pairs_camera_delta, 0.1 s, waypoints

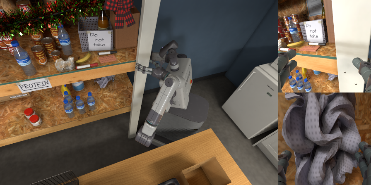R -324 -167 1670, -41 47 79, -80 -60 -5, 126, tips 0 -74 146, 12 73 147, -12 68 149. L 36 -176 1000, -72 -51 47, 68 -36 64, 109, tips 0 64 146, 12 -62 147, -12 -62 147. Camera 1937, 10 -64 -76

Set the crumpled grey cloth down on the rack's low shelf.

R: position x=+19 y=-17 z=-33 rotation rx=-0.2 ry=-0.1 rz=-0.2 thumb thumb_x=+0 thumb_y=-1 thumb_z=+0 index index_x=+0 index_y=+1 index_z=+0 middle middle_x=+0 middle_y=+3 middle_z=-1 | L: position x=-53 y=+4 z=-10 rotation rx=+1.2 ry=-1.7 rz=-5.3 grip=-10 thumb thumb_x=+0 thumb_y=-6 thumb_z=+0 index index_x=+0 index_y=+4 index_z=+0 middle middle_x=+0 middle_y=+4 middle_z=+0
